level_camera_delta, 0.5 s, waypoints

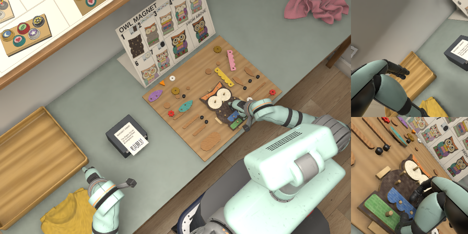R 277 1410 589, 6 100 -3, -65 6 76, 17, tips 14 19 90, 14 60 92, 6 37 60. L -211 1140 247, 0 100 0, 67 0 -74, 81, tips 13 10 103, 18 -89 104, 3 -90 105. Base. Camera 1431, 2 93 38, 100 -2 0

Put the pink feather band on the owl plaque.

R500492500500500500501t500500500i500501500m500500501 L500500500500500500500 B500501500
